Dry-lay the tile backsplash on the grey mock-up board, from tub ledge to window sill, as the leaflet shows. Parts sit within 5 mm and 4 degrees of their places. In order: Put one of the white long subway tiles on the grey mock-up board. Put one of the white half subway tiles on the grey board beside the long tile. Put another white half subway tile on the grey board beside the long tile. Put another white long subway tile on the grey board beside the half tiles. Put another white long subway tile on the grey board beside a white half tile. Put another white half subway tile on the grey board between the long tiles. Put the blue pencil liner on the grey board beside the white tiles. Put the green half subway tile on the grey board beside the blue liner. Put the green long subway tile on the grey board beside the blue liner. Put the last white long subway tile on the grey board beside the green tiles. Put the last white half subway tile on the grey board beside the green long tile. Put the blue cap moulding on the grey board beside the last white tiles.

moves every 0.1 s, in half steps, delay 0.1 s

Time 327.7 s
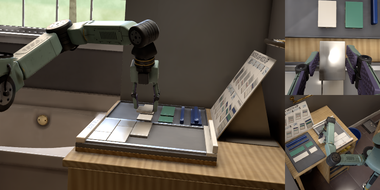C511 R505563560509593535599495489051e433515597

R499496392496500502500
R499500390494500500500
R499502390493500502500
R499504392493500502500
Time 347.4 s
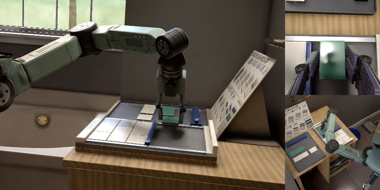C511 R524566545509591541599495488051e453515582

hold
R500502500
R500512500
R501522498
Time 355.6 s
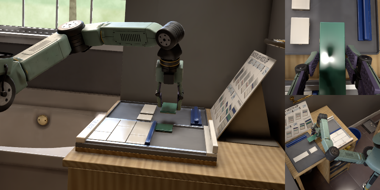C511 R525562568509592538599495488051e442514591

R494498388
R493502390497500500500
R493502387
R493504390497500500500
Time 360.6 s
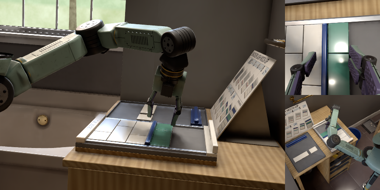C511 R517562539494590544598513488061e454512577

R490494611498500490500
R490500611499500492500e436508564
R490504608499500492500
R490506611499500492500
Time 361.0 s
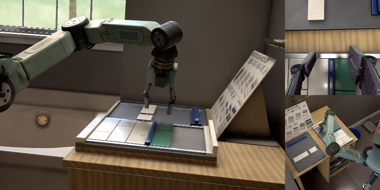C511 R515562562500590543599506488061e440512591

R490506611499500492500
R490510608499500492500
R490514608499500492500
R491514610498500493500
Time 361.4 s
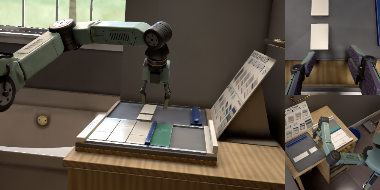C511 R513563585506591542599499488061e427515600

R491514610500500494500
R491518610
R493518608500498497500
R493520608
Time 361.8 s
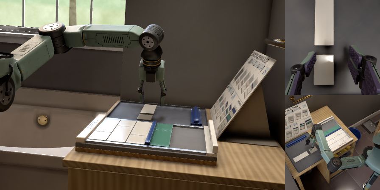C511 R511567607508591541599496488061e418520606

R493520595501500498500
R495518581
R495514560
R498510538
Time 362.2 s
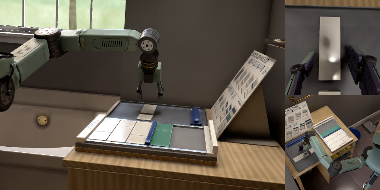C511 R510571627509591541599496488061e414523608

R500504516
hold
R500500500
R500500500
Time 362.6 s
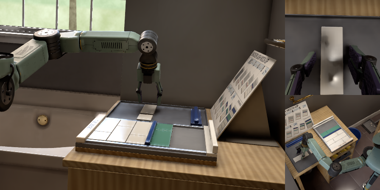C511 R510572630509591541599496488061e414524609

R500502500
R501510498
R500520500
R500526500
R500526500
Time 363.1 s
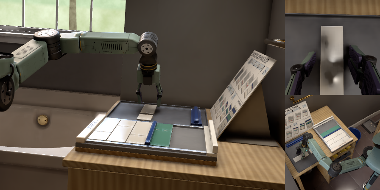C511 R510574630509591541599496488061e414525609

R500520500
R500512500
hold
hold
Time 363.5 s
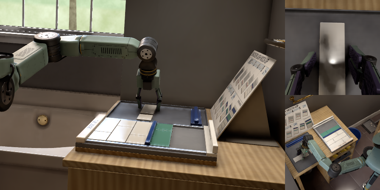C511 R510578630509591541599495488061e414527610

R500500500
hold
R500500500500500500482
hold
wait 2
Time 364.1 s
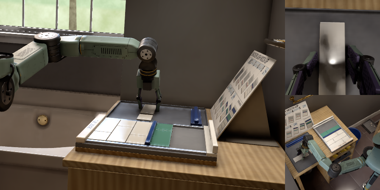C511 R510578630509591541599495488052e414527610

hold
hold
hold
hold
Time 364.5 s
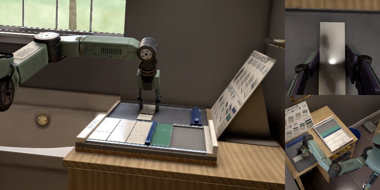C511 R510578630509591541599495488051e414527610

R500498500
R500488497
R502476491500500500490e505494497
R508460470e512486492
R516452445
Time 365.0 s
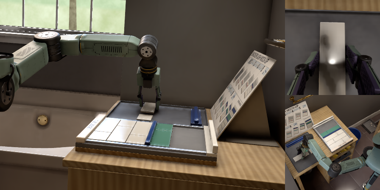C511 R510574627509591541599495488051e415525609

R523454419
R527464406
R529472398
R531478392
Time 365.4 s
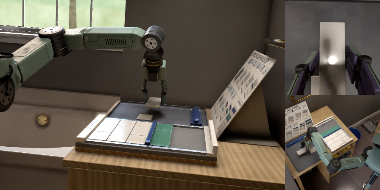C511 R515565609509591541599495488051e422519604

R530484393
R531488392
R530490393
R531494392
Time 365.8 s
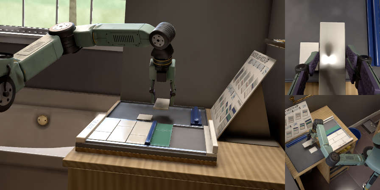C511 R522563587509591541599495488051e434516597

R530496393
R530498393
R531500392
R530502393e563504446
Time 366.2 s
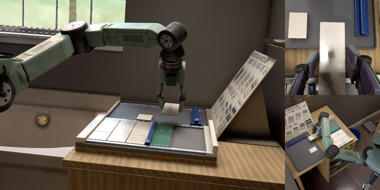C511 R528562564509591541599496488051e447515587

R529504395e563508444
R529506395
R529510403
R524512418
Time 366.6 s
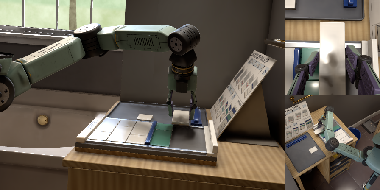C511 R534564543509591541599496488051e459516575

R516512442
R509512465
R505508486
hold
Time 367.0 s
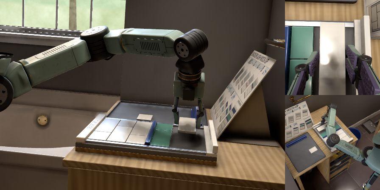C511 R536566534509591541599495488051e464517569

hold
hold
R500512500
R500524500
R500528500
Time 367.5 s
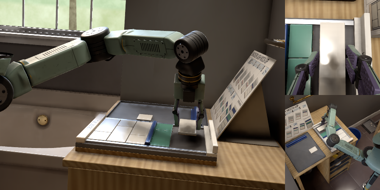C511 R536569534509591541599495488051e464519569

R500522500
R500516500
R500512503
hold
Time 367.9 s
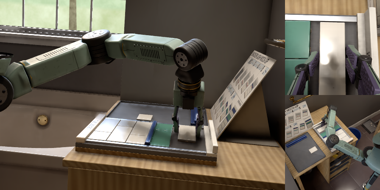C511 R537572534509591541599495488051e464520570

hold
R502502501500500500510
hold
hold
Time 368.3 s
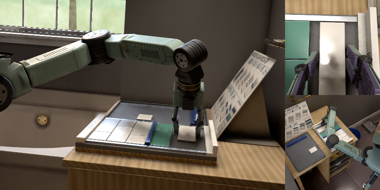C511 R537572534509591541599495488058e464520570

hold
R499500502500500503500
R500496506501500508500
R499490510501500514500
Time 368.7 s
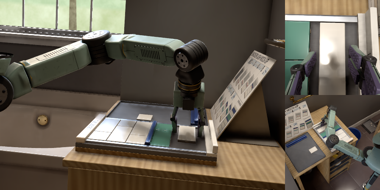C511 R537572535507591541599498488061e465520569

R491492511501500511500
R479496511
R476500509
R478500507
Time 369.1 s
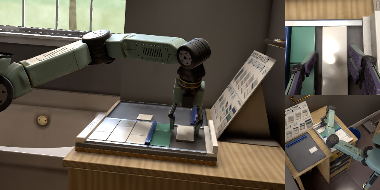C511 R533571537503591542599503488061e463520571

R483500504
R489500504
R494500500
hold
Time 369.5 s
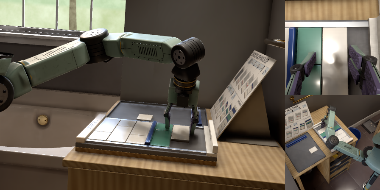C511 R531571538503591541599502488062e462519573

hold
R502490504
R504480511
R494470532
R479466554501500498500
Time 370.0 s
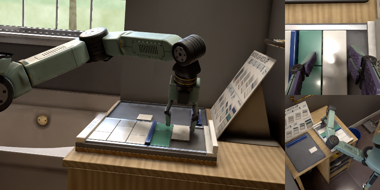C511 R531568540503591542599503488061e461518573

R465472579500500497500
R456482589498500496500
R452496597497500495500e424500574
R450504600498500496500e420506573
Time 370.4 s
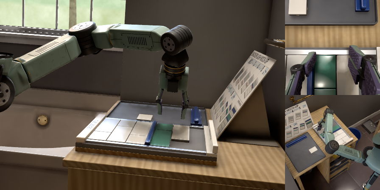C511 R523564558506591541599499488061e447515587

R453512599498500496500e419512568
R455514596498498496500
R455518596
R455520596498500499500
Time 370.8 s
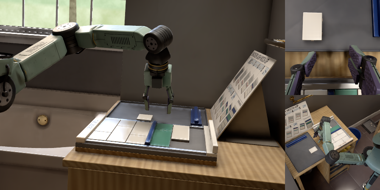C511 R513567578508591540599496488061e431517600

R459520589
R466520572
R477518554
R485512532
